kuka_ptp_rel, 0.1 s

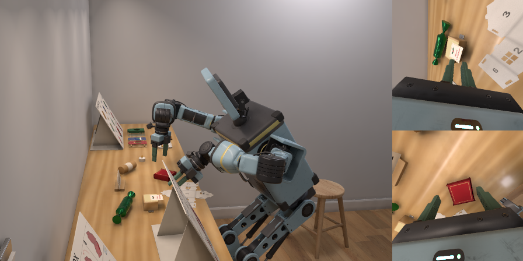R joints 144 31 -91 100 -77 97 118, 518 -128 108, 6 -5 -100, -75 -66 -1, 86. L joints 147 54 -103 130 -124 67 -16, 556 189 94, 72 -14 -68, -67 13 -73, 17. Torso joints 267. Base. Camera 1066 1680 789, -36 -89 -28, -93 37 3

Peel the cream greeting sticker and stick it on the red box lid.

R: PTP_REL {A1 -0.87, A2 0.68, A3 1.22, A4 -1.71, A5 2.52, A6 0.01, A7 -2.17}
L: PTP_REL {A1 -2.43, A2 0.49, A3 -0.74, A4 1.14, A5 -4.99, A6 -0.70, A7 2.20}
